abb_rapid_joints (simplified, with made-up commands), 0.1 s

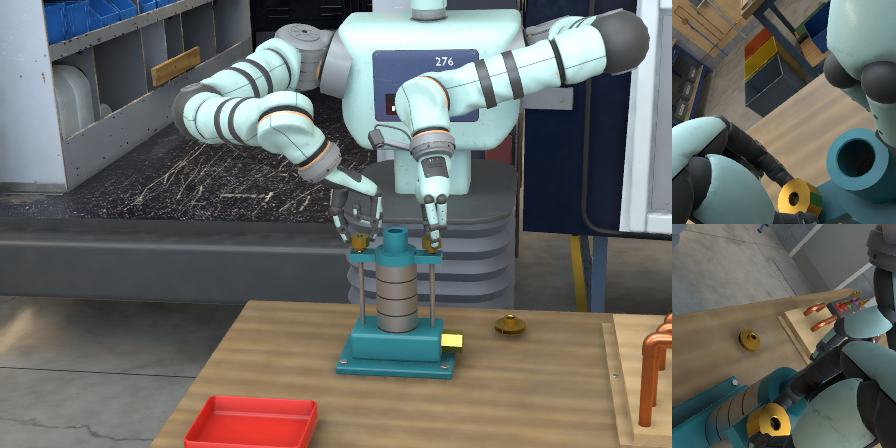R joints 77 39 -57 75 139 -93 -32, 504 -54 195, 0 0 -100, -30 95 0, 12, tips 15 23 104, 13 57 105, 6 37 54. L joints 100 40 -89 104 93 -100 138, 504 51 195, -1 -1 -100, -95 -30 1, 12, tips 13 -22 104, 12 -57 105, 6 -36 54. Torso joints 300. Base. Camera 1831 191 673, -93 -19 -32, -19 98 -4
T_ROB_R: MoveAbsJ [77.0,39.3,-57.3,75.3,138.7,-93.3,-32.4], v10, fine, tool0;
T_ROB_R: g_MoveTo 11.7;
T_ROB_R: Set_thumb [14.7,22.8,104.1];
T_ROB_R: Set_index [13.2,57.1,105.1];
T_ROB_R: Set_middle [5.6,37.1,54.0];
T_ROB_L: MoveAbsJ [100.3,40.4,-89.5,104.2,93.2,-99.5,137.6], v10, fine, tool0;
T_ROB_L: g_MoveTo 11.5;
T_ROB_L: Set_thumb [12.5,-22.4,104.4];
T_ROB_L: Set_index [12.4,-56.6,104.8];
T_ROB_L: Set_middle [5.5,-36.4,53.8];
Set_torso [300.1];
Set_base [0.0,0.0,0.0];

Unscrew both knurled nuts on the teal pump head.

T_ROB_R: MoveAbsJ [79.0,35.6,-57.6,68.4,145.4,-102.9,-39.4], v300, fine, tool0;
T_ROB_R: g_MoveTo 0.0;
T_ROB_R: Set_thumb [11.7,36.7,100.2];
T_ROB_R: Set_index [14.6,40.9,100.0];
T_ROB_R: Set_middle [5.6,37.6,53.1];
T_ROB_L: MoveAbsJ [103.6,36.9,-92.7,101.1,99.9,-105.1,149.5], v150, fine, tool0;
T_ROB_L: g_MoveTo 0.0;
T_ROB_L: Set_thumb [13.8,-37.5,99.8];
T_ROB_L: Set_index [15.3,-41.9,100.7];
T_ROB_L: Set_middle [5.5,-36.9,53.4];
Set_base [0.2,0.0,0.0];
